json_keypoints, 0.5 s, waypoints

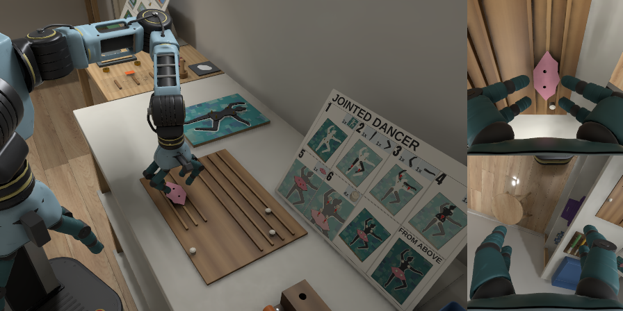R 562 -91 300, 0 0 -100, 0 100 0, 112, tips 19 -66 131, 19 66 131, -19 66 131, -19 -66 131. L 370 316 41, 0 0 -100, -35 -94 0, 40, tips 19 28 112, 19 -28 112, -19 -28 113, -19 28 112. Base. Camera 918 -184 711, -47 63 -62, 80 61 2
{"right": {"points": [562.1, -91.1, 420.1, 561.8, -157.1, 300.2, 561.8, -25.4, 300.0], "thumb": [18.6, -65.8, 131.2], "index": [18.6, 65.7, 131.2], "middle": [-18.6, 65.7, 131.2], "ring": [-18.6, -65.7, 131.2]}, "left": {"points": [369.8, 316.2, 160.9, 359.6, 287.6, 41.0, 380.4, 343.8, 40.8], "thumb": [18.6, 28.2, 112.5], "index": [18.6, -27.9, 112.3], "middle": [-18.6, -28.1, 112.7], "ring": [-18.6, 27.9, 112.2]}, "base": [0.0, 0.0, 0.000]}

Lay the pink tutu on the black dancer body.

{"right": {"points": [561.9, -91.0, 420.3, 561.7, -157.0, 300.3, 561.7, -25.3, 300.2]}, "left": {"points": [371.2, 314.2, 126.0, 359.9, 286.3, 6.0, 381.4, 342.6, 5.9], "thumb": [18.6, 28.6, 112.5], "index": [18.6, -27.8, 112.4], "middle": [-18.6, -28.4, 112.6], "ring": [-18.6, 28.2, 112.1]}, "base": [0.0, 0.1, 0.000]}
